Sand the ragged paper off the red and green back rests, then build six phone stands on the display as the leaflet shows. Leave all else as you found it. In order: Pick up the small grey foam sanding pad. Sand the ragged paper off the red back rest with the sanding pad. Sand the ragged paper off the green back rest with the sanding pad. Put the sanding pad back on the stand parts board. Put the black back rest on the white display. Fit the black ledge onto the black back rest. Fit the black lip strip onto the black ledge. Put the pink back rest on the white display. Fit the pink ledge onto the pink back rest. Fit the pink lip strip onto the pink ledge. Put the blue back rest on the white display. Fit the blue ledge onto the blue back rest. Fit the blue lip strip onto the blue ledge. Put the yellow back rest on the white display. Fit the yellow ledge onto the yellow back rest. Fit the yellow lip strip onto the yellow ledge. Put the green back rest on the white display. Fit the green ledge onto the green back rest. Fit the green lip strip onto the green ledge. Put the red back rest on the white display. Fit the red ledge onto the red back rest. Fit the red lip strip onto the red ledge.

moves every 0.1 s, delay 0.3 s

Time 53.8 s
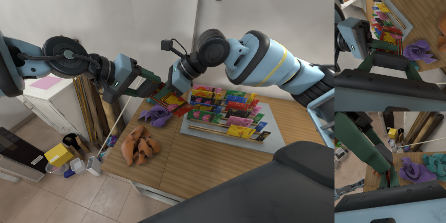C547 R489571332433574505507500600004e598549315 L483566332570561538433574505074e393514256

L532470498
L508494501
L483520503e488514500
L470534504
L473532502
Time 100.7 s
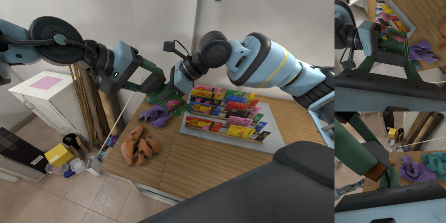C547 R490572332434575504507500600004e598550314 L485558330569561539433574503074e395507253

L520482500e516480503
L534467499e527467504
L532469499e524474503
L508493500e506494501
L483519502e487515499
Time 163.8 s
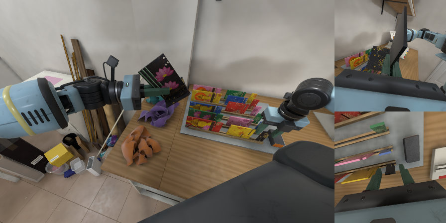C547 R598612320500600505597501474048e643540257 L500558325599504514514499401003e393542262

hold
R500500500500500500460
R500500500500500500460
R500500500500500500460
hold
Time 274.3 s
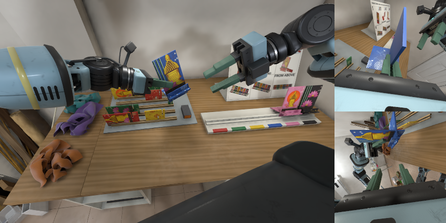C547 R526550322416555493554584508048e633543284 L502564339590534526536473411003e406523268

B506488481
B508481471
B509475463
B510471456
B512468451
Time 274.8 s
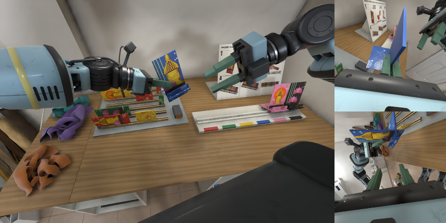C547 R526550321417555493555583508048e635543284 L502563339591533526536473411003e408523270

B513466447
B513465446
B513465446
B512466447
B512468450
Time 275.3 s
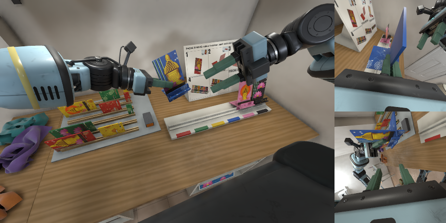C547 R526550321417555493554584508048e636543283 L502564339591534526536473411003e408523270

B511471455
B509476461
B507481469
B506486478
L498499499 B504491487
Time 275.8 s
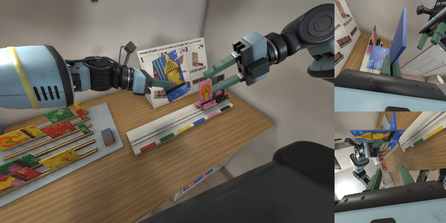C547 R526550321417555493554584508048e634543283 L502564339590534526536473411003e407523269

hold
hold
hold
hold
hold
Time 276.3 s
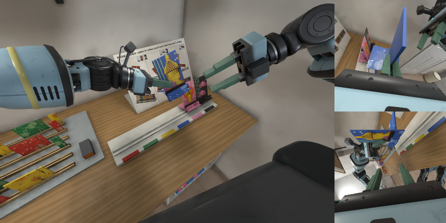C547 R526550321417555493554584508048e632543284 L502564339590534526536473411003e405523266

hold
hold
hold
L499507505497498502500
L498515510493496505500
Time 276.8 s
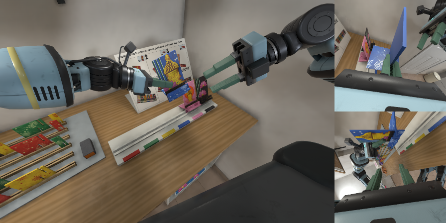C547 R526550321417555493554584508048e632543284 L502564339591534526536473411003e405523267

L498519512491495506500
L499520512491494506500
L500522512492494506500
L501524512492495506500
L501527510493496505500
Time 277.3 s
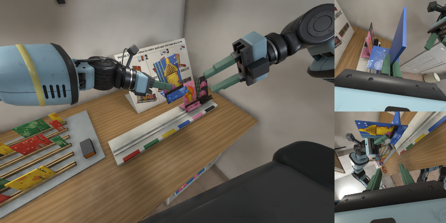C547 R526550321417555493554584508048e632543284 L501570343586542527543466416003e412521269

L501530508495496504500
L500531504497498502500
L500531501
L500531500e504520506
L500530500e503519504
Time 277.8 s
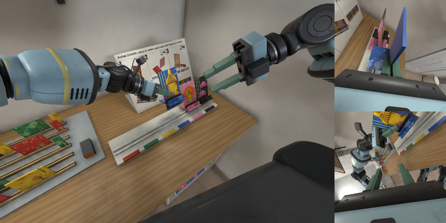C547 R526550321417555493554584508048e632543284 L502585348580554528553461425003e420525273

L500527500
L500522500
L500513500
hold
hold
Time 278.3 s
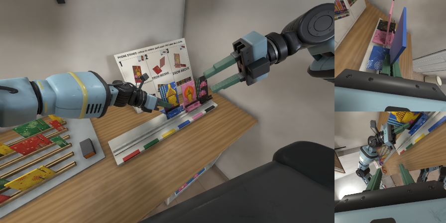C547 R526550321417555493554584508048e632543284 L502601348580554527553460425003e421536276

L505502508500499500500
L510505515499499500500
L511507514
L508507511500499500500
L504507506500499500500
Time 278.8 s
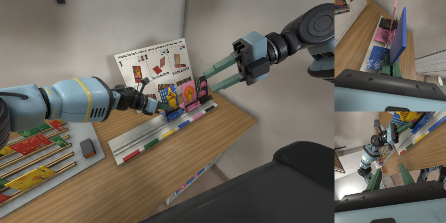C547 R526550321417555493554584508048e632543284 L503604351580554528553460425003e425539277

L501506502
L500505500
L501505499
L500504499
hold
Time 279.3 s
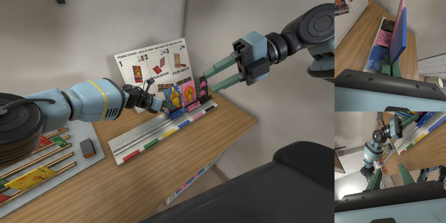C547 R526550321417555493554584508048e632543284 L506608354580554528553459426003e430544278

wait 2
L500500501
hold
L500502500
L500504500499499500523
L500504500
L501502500500500500500
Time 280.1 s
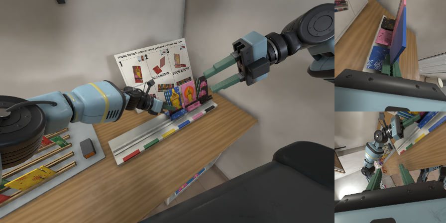C547 R526550321417555493554584508048e632543284 L507609354580554528553459426003e430545278

hold
L499499499
L490493496
L481487493
L475482492
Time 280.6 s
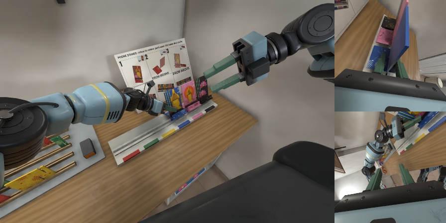C547 R526550321417555493554584508048e632543284 L507610354580554528553459426026e430545278

L474479491
L478472492
L484465494e487469492
L490457496
L495453498
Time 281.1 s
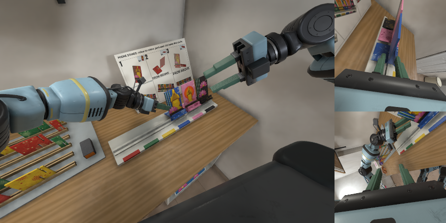C547 R526550321417555493554584508048e632543284 L495601350579554528554459426026e416534274

L497461498
L498471499
L499486500
L500495500
hold
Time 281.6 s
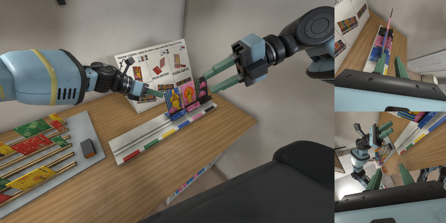C547 R526551322417555493554584508048e632543284 L491580349579554528554459426026e414519270

hold
hold
B499503505
B496509513
B494514522
B492520530
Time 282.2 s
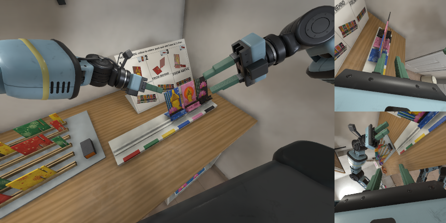C547 R526550322417555493554584508048e631543284 L491577348580554528554459426026e413519269

B489525538
L499500500 B487528544
B486530548
B485533552
B484534553
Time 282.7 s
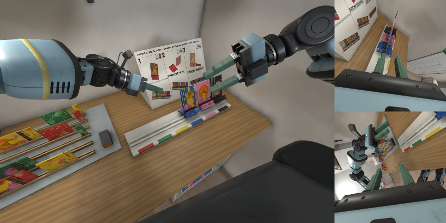C547 R526551322417555493554584508048e629543285 L491578348580554528554459426026e411519266

B484534553
B485533552
B486530549
B488527544
B489524538
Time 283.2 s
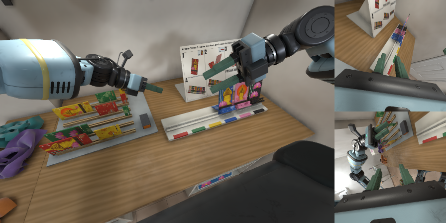C547 R526550322417555493554584508048e629543286 L491577349580554528554459426026e411519266

B491520530
B494515522
B497509514
B499503506
B503504508
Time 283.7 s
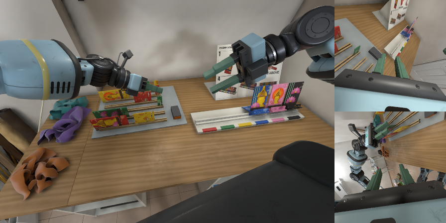C547 R526550322417555493554584508048e631543285 L491577349580554528553459426026e413519269

B509510518
B515518531
B519524542
B523529550
B525533555
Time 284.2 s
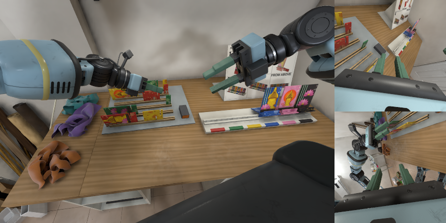C547 R526550322416554493554584508048e628543287 L490577349579554528554459426026e410519269

B526535558
B526535560
B525533558
B522530552
B519525544
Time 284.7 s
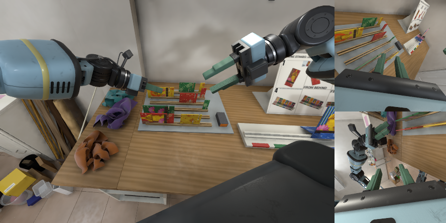C547 R526550322417555493554584508048e628543288 L491577349579554528554459426026e410519268

B516520534
B511513523
B505506512
hold
hold
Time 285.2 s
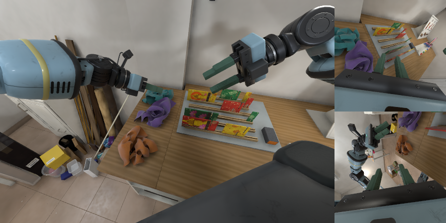C547 R526550322417555493555583508048e632543285 L491577349580554528553459426026e413519269

hold
hold
hold
hold
hold
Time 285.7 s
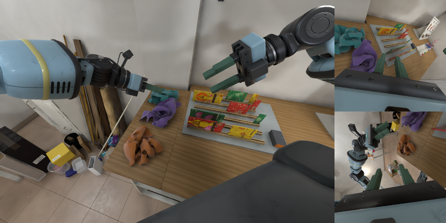C547 R526550322417555493554584508048e632543284 L491577349580554528554459426026e414519270

R503505506502497498478 L498492495504502498500
R506510513504493495500 L495483490508505495500
R508514518506490492500 L491476486510507493500
R510518522507488491500 L490473483512508492500
R511519524508487490500 L490474481514508491500
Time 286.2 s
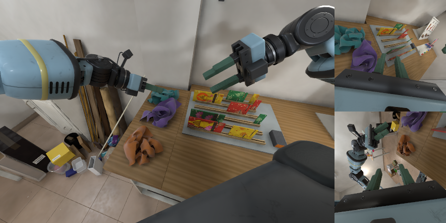C547 R527552324418557492556582511036e631544287 L490575347581551528551461423026e409519268

R511519524508487490500 L489477481513508491500
R511518524508487490500 L489482483511507492500
R511519524508488490500 L490487485510506494500
R512519525508488490500 L489491482510506493500
R512518525508487490500 L488492479511507492500e480520487
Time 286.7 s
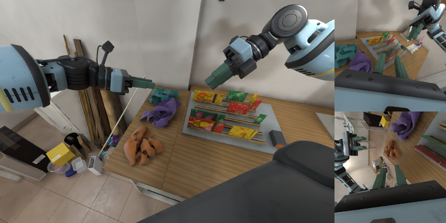C547 R533562336432572483563568536026e622546297 L485561337592531525534474410026e393525260

R511518525508487490500 L488495480511507492500e483520488
R511518525508488490500 L491498482510506493500e486520489
R512518525508488490500 L499500483509506493500e491521493
R513518525508487490500 L507500485509506493500
R513518526508487490500 L516502492
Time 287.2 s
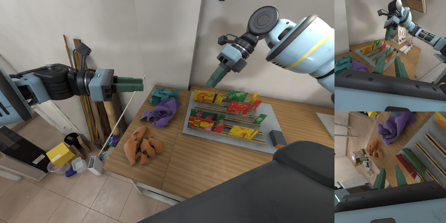C547 R539572350452585480562549561026e613547306 L479557327597514519520490403026e383535252

R512517526508487490500 L521502499
R512517526508488490500 L515501501
R512518526509488490500 L505500500500500500500
R511517526509487490500
R511516525508487490500 L499500500
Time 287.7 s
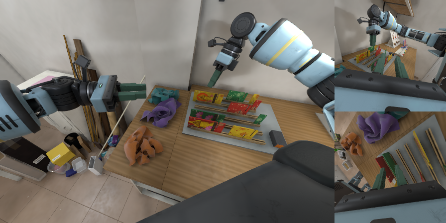C547 R546582364473595484551528581026e603547312 L485558322599505514514498401026e384542255

R510514522508487490500e489496505
R508512518508488491500
R507515516507491493500
R506520516504495496500
R504523512502498498500
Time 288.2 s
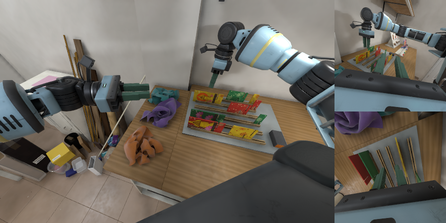C547 R552591377494600495533507594026e595546316 L485558323599505514514498401026e384542254

R502522506
R501514502
R500504501
hold
hold
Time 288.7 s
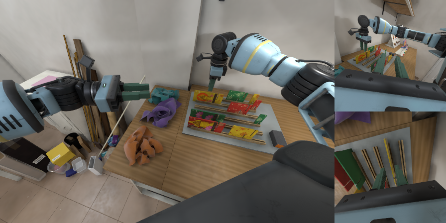C547 R555601383500600500526500597026e593550317 L485557322599505514514498401026e384542254

R500507500
R500515501
R501519501
R500519500
R500518500
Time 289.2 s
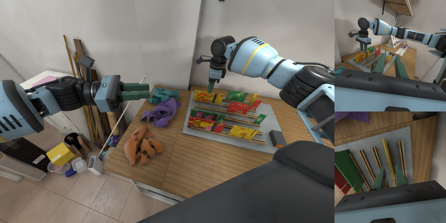C547 R555605384500600500526500597026e592551317 L485557323599505514514498401026e384542254

R500514500
R500508500
hold
R500500500
R500500500500500500474
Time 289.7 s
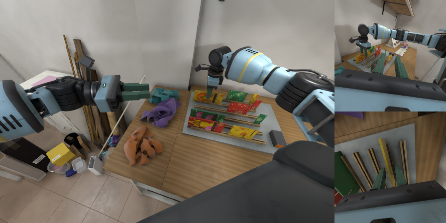C547 R555613384500600500526500597026e592555317 L485557323599505514514498401026e384542254

hold
hold
hold
R500500500
hold
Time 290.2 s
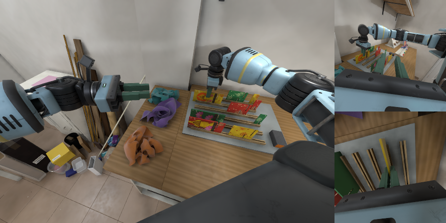C547 R555613384500600500526500597004e592555317 L485557323599505514514498401026e384542254

hold
R501490501
R501479501
R500467501501500500500e503483501
R500460500
R499454498
R496453495
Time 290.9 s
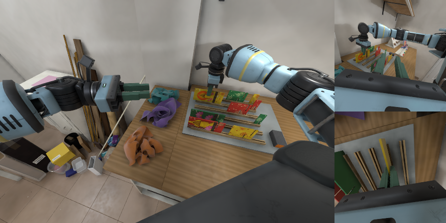C547 R555607384500600500526500597003e592551317 L485557322599505514514498401026e384542254

R491459489500499503500
R487467483500497508500
R483474479500495512500
R479479476500494515500e520497490
R476481472500494517500
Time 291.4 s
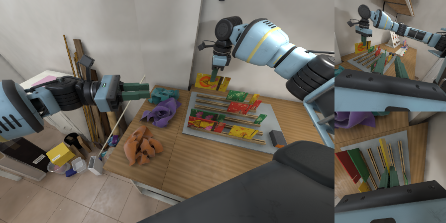C547 R552583380496600501525500597003e596543316 L485557322599505514514498401026e384542254

R474480469501494518500
R473480468501494518500
R473480467500493517500
R473479467500493517500
R473479467500494517500
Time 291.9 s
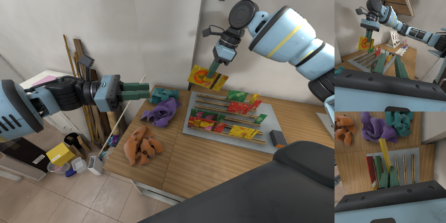C547 R539571365467595501513503599003e607544310 L485557322599505514514498401026e384542254

R474478467501494517500
R473478467501493518500e511502491
R473478467500493518500e511501491
R474478467500493518500
R476480470501494518500
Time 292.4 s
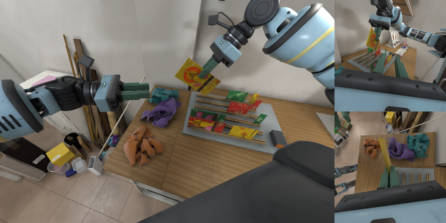C547 R525559347440580497500504600003e614546305 L485557322599505514514498401026e384542254

R479483475501494516500
R479490480500496512500
R477497483500498507500
R477504489
R480508494
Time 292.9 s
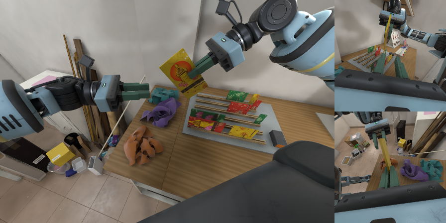C547 R512549331419558490488500599003e617548302 L485557322599505514514498401026e384542254

R489506497
hold
R500501500
R500501500500499500500
hold
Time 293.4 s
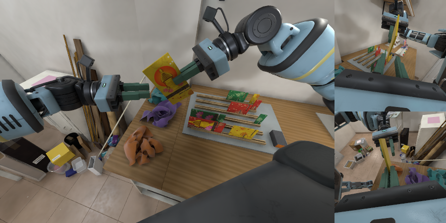C547 R503551326417555489487500599003e614550305 L485557322599505514514498401026e384542254

hold
L508501502
L515501504
L519501504
L520501503e512499511
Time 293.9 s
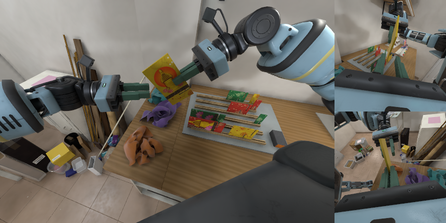C547 R503551326417555488486500599003e613550305 L486557323599505514514498401026e385542255

L521501503e512499510
R500499500 L520501503e512501510
L518501502e510502508
L515501502e509502507
L508500501e506500504
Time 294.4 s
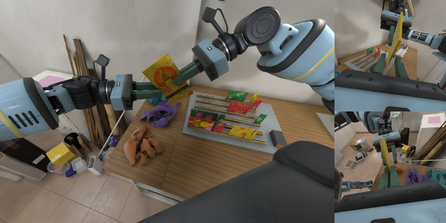C547 R503551326417555488486500599003e613550305 L497558325599505513514499401026e391543261

hold
hold
L500501500500500500474
hold
hold
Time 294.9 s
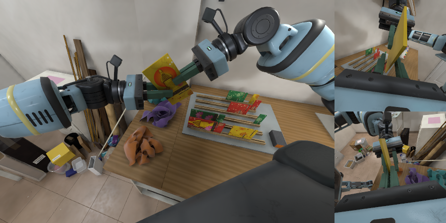C547 R503551326417555488486500599003e613550305 L502559325599505514514498401026e394543263

hold
hold
hold
R500500500500500500523
hold
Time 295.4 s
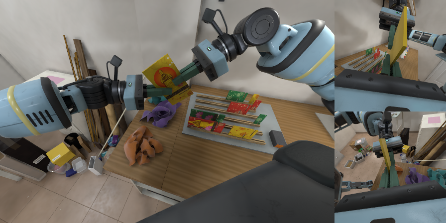C547 R503551326417555488486500599003e613550305 L502559325599505514514499401003e394543263

hold
hold
R502499500
R511493502
R523487503
R533487504500501499500 L500499500
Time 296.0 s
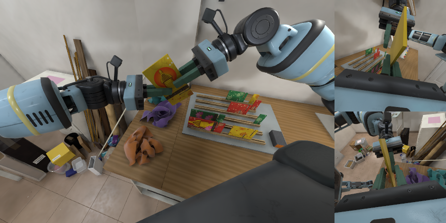C547 R503551326417555488486500599026e613550305 L502559325599505514514499401003e394543263

R539494503500502496500
R538508502499503490500
R534521500499505485500
R533528500499506483500
R536531500499506482500
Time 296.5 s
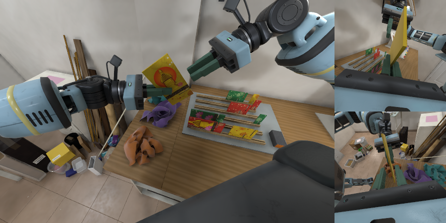C547 R518547328420559490488501599026e623547297 L502559325599505514514499401003e394543263

R537532499499506482500
R537531499499507483500
R537531499499507483500
R538531499499506482500
R538530499499506483500
